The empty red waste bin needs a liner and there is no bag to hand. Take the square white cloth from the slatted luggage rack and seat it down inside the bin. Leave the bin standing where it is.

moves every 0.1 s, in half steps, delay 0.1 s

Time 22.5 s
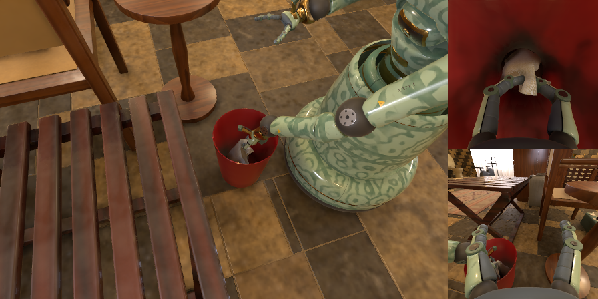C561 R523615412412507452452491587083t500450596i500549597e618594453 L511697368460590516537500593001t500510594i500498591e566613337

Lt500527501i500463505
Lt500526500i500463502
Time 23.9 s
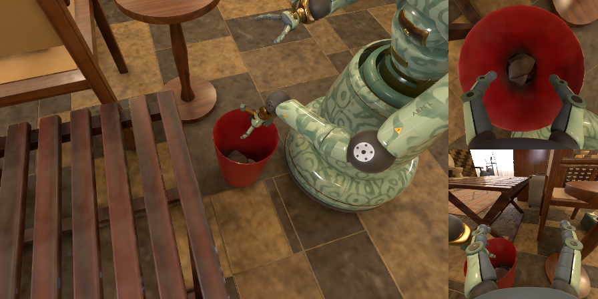C561 R523615412412507452452491587083t500450596i500549597e618594453 L511667368460590516536500593063t500537596i500463597e566611314

L500428500
L500460500
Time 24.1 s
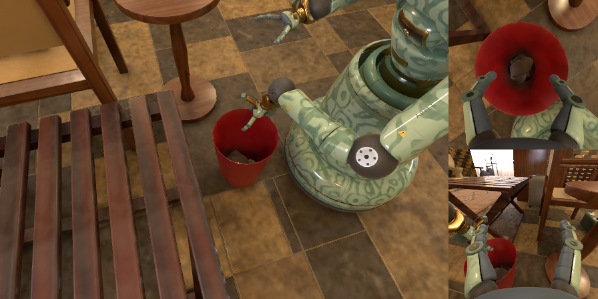C561 R523615412412507452452491587083t500450596i500549597e618594453 L511656368460590516537500593063t500537596i500463597e565608310

L502486501
hold
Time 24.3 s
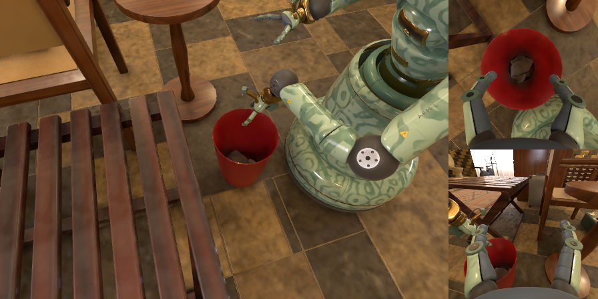C561 R523615412412507452452491587083t500450596i500549597e618594453 L511652368460590516537500593063t500537596i500463597e564607309

hold
L500498500
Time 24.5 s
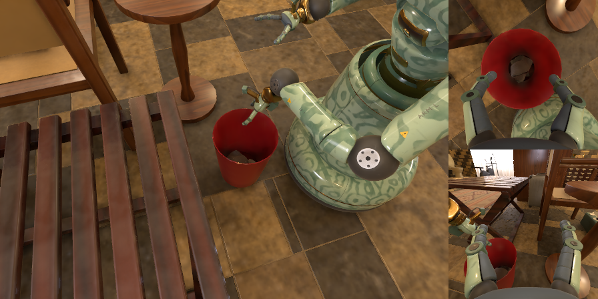C561 R523615412412507452452491587083t500450596i500549597e618594453 L511651368460590516537500593063t500537596i500463597e564607309

hold
hold
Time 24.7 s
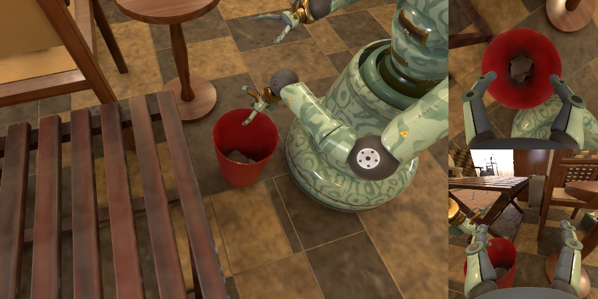C561 R523615412412507452452491587083t500450596i500549597e618594453 L511651368460590516537500593063t500537596i500463597e564607309

hold
hold
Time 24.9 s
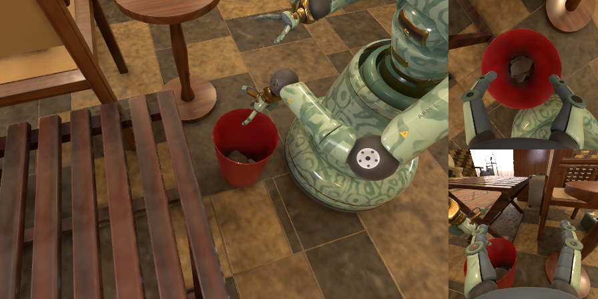C561 R523615412412507452452491587083t500450596i500549597e618594453 L511651368460590516537500593063t500537596i500463597e564607309

hold
hold
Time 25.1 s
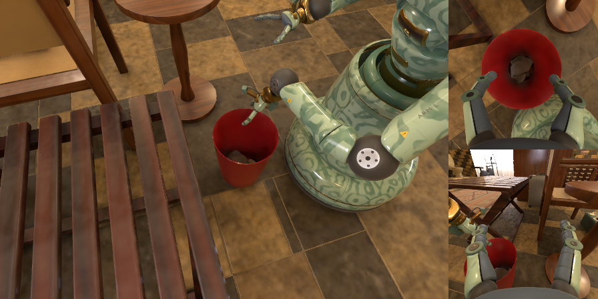C561 R523615412412507452452491587083t500450596i500549597e618594453 L511651368460590516537500593063t500537596i500463597e564607309

done
